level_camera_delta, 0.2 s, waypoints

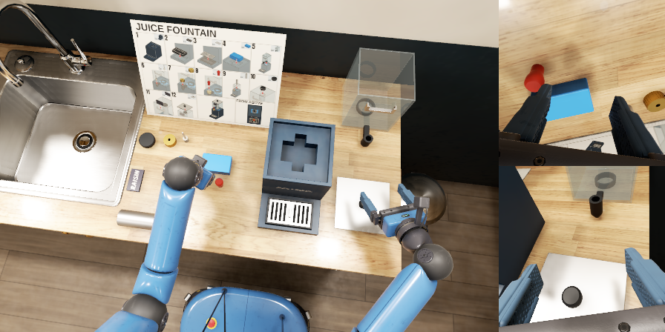R 333 882 211, -17 57 80, 98 0 21, 94. L -164 915 287, 0 95 31, -86 -16 49, 67. Base. Camera 992, -2 95 32, 100 2 0

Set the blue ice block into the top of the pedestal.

R500500500 L504502509490465474500 B500500500
